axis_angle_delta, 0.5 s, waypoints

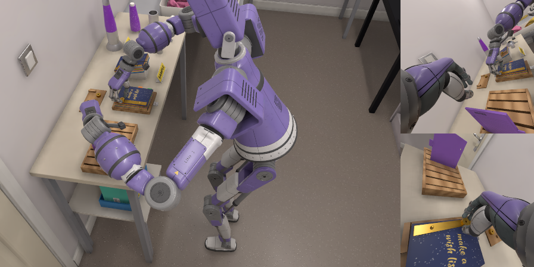R 519 -125 908, 0 1 -100, 61 79 1, 18, tips 12 30 124, 24 62 125, 6 65 125, -10 41 57. L 518 128 1056, 24 -39 -89, -47 75 -46, 13, tips 15 -33 124, 24 -61 125, 7 -61 125, -10 -40 66. Base. Camera 27 939 2012, 8 -64 -77, -99 -15 2

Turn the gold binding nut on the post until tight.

right position: 0.1 -0.1 0.0; rotation: -0.01 0.00 1.00 41.2; gripper: 2.1; thumb: 0.0 -0.2 0.0; index: 0.0 0.1 -0.2; middle: 0.0 0.1 0.0; ring: 0.0 0.0 0.0
left position: 0.0 -0.1 0.0; rotation: 0.09 0.75 -0.65 0.4; thumb: 0.0 0.0 0.0; index: 0.0 0.0 0.0; middle: 0.0 0.1 0.0; ring: 0.0 0.0 0.0
base: -0.1 0.0 0.0
